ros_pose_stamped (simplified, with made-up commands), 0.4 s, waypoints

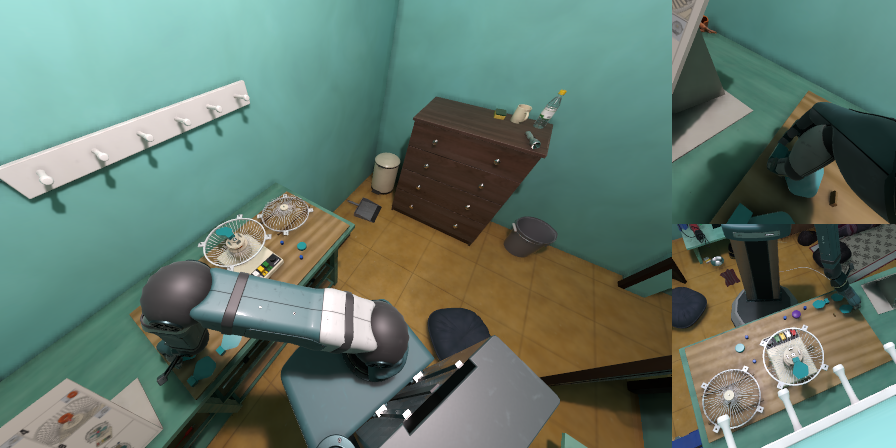R 391 504 827, -17 32 -93, 88 47 0, 12, tips 15 28 125, 15 65 126, 7 44 70. Base. Camera 5 132 1666, 54 -35 -77, -54 -84 0
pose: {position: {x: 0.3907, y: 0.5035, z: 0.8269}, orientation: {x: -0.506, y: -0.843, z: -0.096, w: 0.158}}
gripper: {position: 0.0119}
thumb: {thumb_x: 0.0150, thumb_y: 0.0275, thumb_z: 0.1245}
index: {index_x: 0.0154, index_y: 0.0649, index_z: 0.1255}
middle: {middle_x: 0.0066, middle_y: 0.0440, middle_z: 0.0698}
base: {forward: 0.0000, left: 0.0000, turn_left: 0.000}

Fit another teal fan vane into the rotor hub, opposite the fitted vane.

pose: {position: {x: 0.3928, y: 0.5033, z: 0.8277}, orientation: {x: -0.506, y: -0.843, z: -0.095, w: 0.158}}
gripper: {position: 0.0000}
thumb: {thumb_x: 0.0153, thumb_y: 0.0321, thumb_z: 0.1237}
index: {index_x: 0.0162, index_y: 0.0596, index_z: 0.1240}
middle: {middle_x: 0.0066, middle_y: 0.0439, middle_z: 0.0677}
